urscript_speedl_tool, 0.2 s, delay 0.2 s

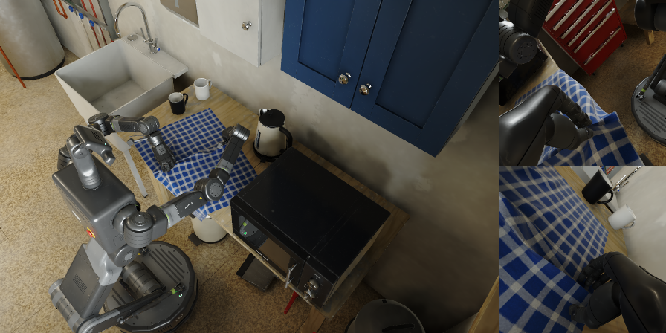R -100 1384 1194, 8 99 12, -57 -5 82, 40, tips 15 19 124, 21 75 126, 4 74 125, -12 75 122, -27 77 109. L -395 1347 1009, 0 100 0, -57 0 82, 0, tips 15 -36 125, 21 -50 125, 6 -49 126, -13 -47 121, -28 -49 109. Camera 2261, 0 80 61, 100 0 0

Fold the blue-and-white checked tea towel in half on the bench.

speedl(in_tool([0.002, -0.002, 0.002, 0.00, 0.00, 0.00]), a=5) # right
rq_move(148) # right
set_thumb([0.000, 0.000, 0.000]) # right
set_index([0.000, 0.000, 0.000]) # right
set_middle([0.000, 0.000, 0.000]) # right
set_ring([0.000, 0.000, 0.000]) # right
set_little([0.000, 0.000, 0.000]) # right
speedl(in_tool([0.000, 0.000, 0.000, 0.00, 0.00, 0.00]), a=5) # left
rq_move(255) # left
set_thumb([0.000, 0.000, 0.000]) # left
set_index([0.000, 0.000, 0.000]) # left
set_middle([0.000, 0.000, 0.000]) # left
set_ring([0.000, 0.000, 0.000]) # left
set_little([0.000, 0.000, 0.000]) # left
